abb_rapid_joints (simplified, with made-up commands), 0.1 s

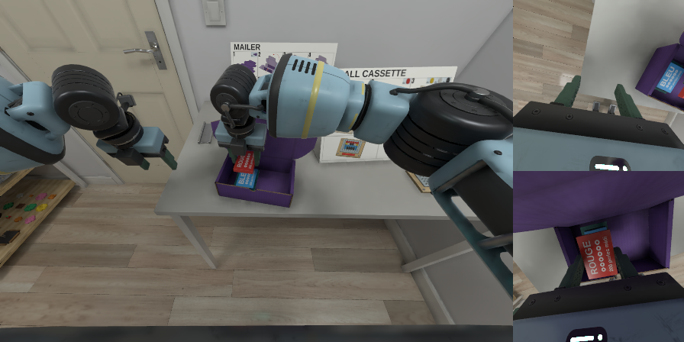R joints 128 4 -92 76 -94 89 -97, 566 30 107, 17 -4 -99, -18 -98 1, 54. L joints 124 54 -84 115 81 -88 60, 527 252 128, 27 -1 -96, 0 -100 1, 63. Torso joints 331. Base. Camera 217 1 449, 67 0 -75, 0 -100 0
T_ROB_R: MoveAbsJ [127.6,4.1,-92.4,76.4,-94.3,88.7,-97.1], v10, fine, tool0;
T_ROB_R: g_MoveTo 53.8;
T_ROB_L: MoveAbsJ [123.9,54.1,-83.9,114.6,80.7,-88.3,60.0], v10, fine, tool0;
T_ROB_L: g_MoveTo 62.9;
Set_torso [330.6];
Set_base [0.0,0.0,0.0];

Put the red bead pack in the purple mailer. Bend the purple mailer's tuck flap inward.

T_ROB_R: MoveAbsJ [124.6,3.9,-94.3,76.1,-96.8,85.7,-96.8], v200, fine, tool0;
T_ROB_R: g_MoveTo 50.5;
T_ROB_L: MoveAbsJ [123.9,54.2,-83.9,114.6,80.7,-88.2,60.0], v10, fine, tool0;
T_ROB_L: g_MoveTo 63.1;
